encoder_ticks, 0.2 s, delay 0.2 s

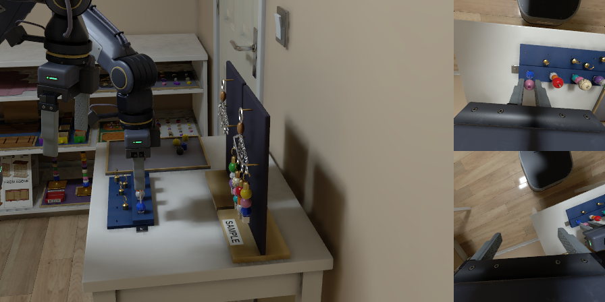R joints 1 7 -4 98 -19 80 18, 377 -312 268, -11 2 -99, 30 95 -2, 110. L joints -37 63 -1 70 -17 60 47, 486 -117 88, -1 0 -100, 0 100 0, 20. Torso joints 515. Base. Camera 486 -1196 594, 15 91 -38, 99 -16 0
2060,2125,2003,3168,1828,2963,2253,110,1625,2768,2037,2844,1850,2735,2584,20,515,0,0,2048

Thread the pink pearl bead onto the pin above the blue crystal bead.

2060,2125,2003,3168,1828,2963,2253,110,1634,2803,2030,2853,1846,2689,2587,15,515,0,0,2048
